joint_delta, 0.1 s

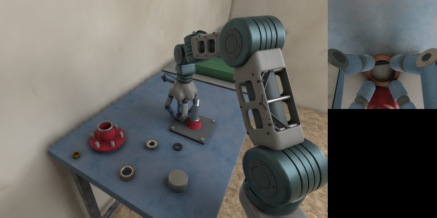R joints 41 -13 33 88 0 59 106, 573 -314 35, 0 0 -100, -69 -72 0, 37, tips 0 -28 158, 28 0 157, 0 28 158, -29 0 157. Torso joints 553. Base. Camera 212 233 534, 52 -62 -59, -76 -65 2

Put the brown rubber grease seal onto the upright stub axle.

R500500502501500497500494t500505500i496500500m500495500r505500500
